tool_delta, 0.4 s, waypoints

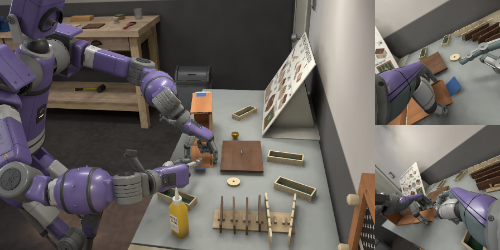R -62 588 879, 6 38 92, 100 1 -7, 0, tips 32 78 95, 29 110 122, 6 40 64, -10 37 59. L 6 633 968, -2 99 -13, -100 -1 7, 45, tips 15 -6 124, 15 -89 125, 6 -44 73, -10 -40 65. Base. Camera 1507, -3 46 89, 100 6 0

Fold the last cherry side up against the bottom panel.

R500500500500500500500t500500500i500500500m500499501r500500500 L498500482500504500485t500488500i500514500m500500496r500500496 B500500500
